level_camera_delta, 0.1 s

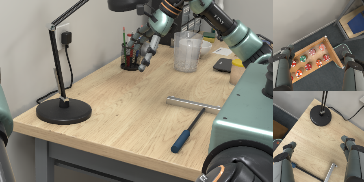R 31 362 1220, -48 87 7, -18 -18 97, 123, tips 0 -71 146, 12 69 147, -12 69 147. L -210 354 449, -23 92 31, 82 1 57, 126, tips 0 75 145, 12 -74 147, -12 -74 147. Camera 570, 2 36 93, 100 -7 0

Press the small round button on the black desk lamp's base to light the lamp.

R470521514502499504482t500510499i500489499m500489499 L500500500
